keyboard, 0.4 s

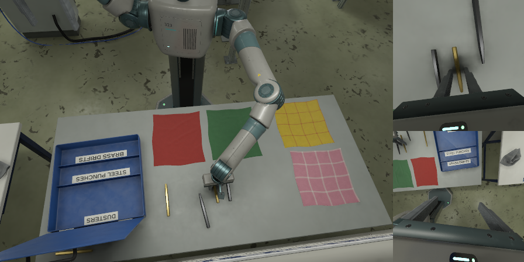R -442 555 665, 0 100 0, -99 0 11, 128. L 130 1150 286, 0 100 0, -98 0 -18, 36. Base. Camera 2045, 3 89 45, 100 -4 0

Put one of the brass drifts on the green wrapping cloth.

L> f5 w1
